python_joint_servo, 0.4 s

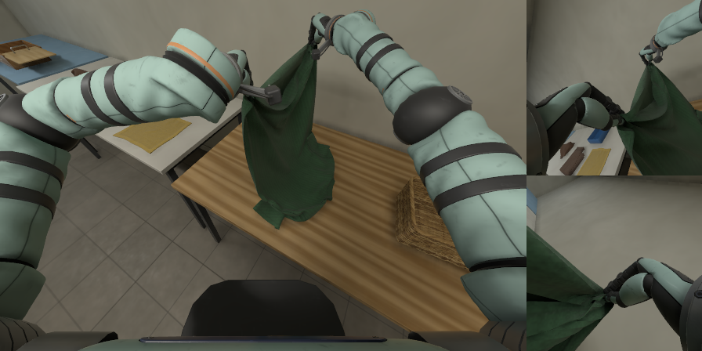R joints 92 29 -54 28 77 -23 -2, 817 -152 472, 70 7 -71, 66 33 68, 0, tips 9 31 104, 18 37 104, 4 43 106. L joints 87 45 -52 126 75 -123 133, 482 40 470, 54 -20 -82, -84 -7 -53, 0, tips 11 -33 105, 18 -41 105, 4 -41 105. Torso joints 324. Base. Head 0 48. Camera 105 9 648, 63 -1 -78, 0 -100 1
right.servo_j([1.613, 0.514, -0.938, 0.485, 1.351, -0.406, -0.036])
right.gripper.move(0.000)
right.move_thumb(0.009, 0.031, 0.104)
right.move_index(0.018, 0.037, 0.104)
right.move_middle(0.004, 0.043, 0.106)
left.servo_j([1.526, 0.777, -0.909, 2.202, 1.309, -2.150, 2.319])
left.gripper.move(0.000)
left.move_thumb(0.011, -0.033, 0.105)
left.move_index(0.018, -0.041, 0.105)
left.move_middle(0.004, -0.041, 0.105)
torso.move(0.324)
base.move(0.000, 0.000, 0.000)
head.move(-0.001, 0.837)

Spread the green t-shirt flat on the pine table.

right.servo_j([1.622, 0.491, -0.930, 0.445, 1.375, -0.403, -0.079])
right.move_thumb(0.018, 0.068, 0.083)
right.move_index(0.015, 0.016, 0.091)
right.move_middle(0.004, 0.030, 0.098)
left.servo_j([1.516, 0.787, -0.904, 2.201, 1.300, -2.134, 2.304])
left.move_thumb(0.018, -0.069, 0.084)
left.move_index(0.015, -0.018, 0.091)
left.move_middle(0.004, -0.029, 0.098)
base.move(-0.001, -0.001, 0.000)
head.move(-0.002, 0.837)
